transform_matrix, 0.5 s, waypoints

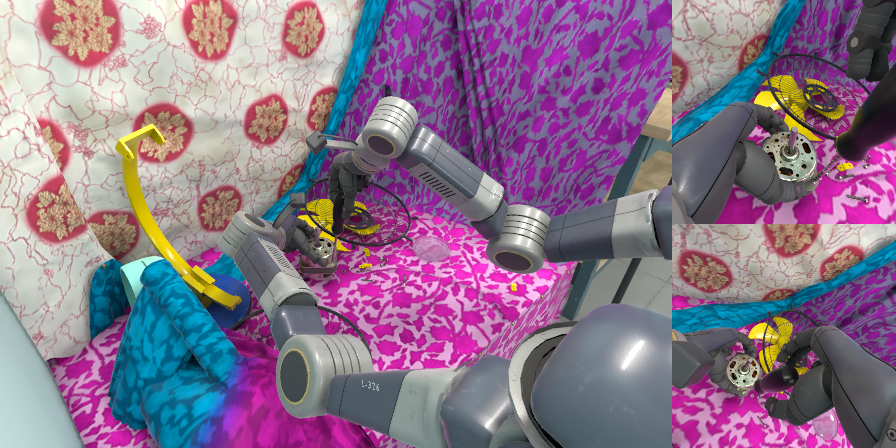R 618 -40 190, 8 12 -99, 88 -47 1, 46, tips 14 16 124, 24 78 125, 6 78 125, -10 40 66, -21 39 60. L 675 -16 61, -28 -58 -76, -90 43 0, 68, tips 15 -6 125, 23 -88 125, 6 -89 126, -11 -43 56, -22 -42 51. Camera 73 441 675, 61 -52 -59, -66 -75 -2
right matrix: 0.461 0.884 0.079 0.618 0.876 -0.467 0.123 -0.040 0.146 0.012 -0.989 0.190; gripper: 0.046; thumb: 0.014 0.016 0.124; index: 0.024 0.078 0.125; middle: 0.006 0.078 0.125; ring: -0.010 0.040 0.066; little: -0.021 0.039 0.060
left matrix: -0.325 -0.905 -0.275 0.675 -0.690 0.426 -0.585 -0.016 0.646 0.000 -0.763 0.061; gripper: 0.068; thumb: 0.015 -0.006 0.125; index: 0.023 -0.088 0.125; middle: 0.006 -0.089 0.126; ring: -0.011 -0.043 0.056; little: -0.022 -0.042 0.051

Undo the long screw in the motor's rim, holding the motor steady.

right matrix: 0.460 0.884 0.079 0.618 0.876 -0.467 0.123 -0.040 0.146 0.012 -0.989 0.190; gripper: 0.006; thumb: 0.017 0.047 0.117; index: 0.023 0.058 0.122; middle: 0.006 0.057 0.121; ring: -0.010 0.040 0.064; little: -0.021 0.039 0.057
left matrix: -0.324 -0.905 -0.276 0.675 -0.691 0.426 -0.584 -0.015 0.646 0.001 -0.763 0.060; gripper: 0.053; thumb: 0.017 -0.049 0.116; index: 0.023 -0.068 0.124; middle: 0.006 -0.066 0.121; little: -0.021 -0.041 0.051
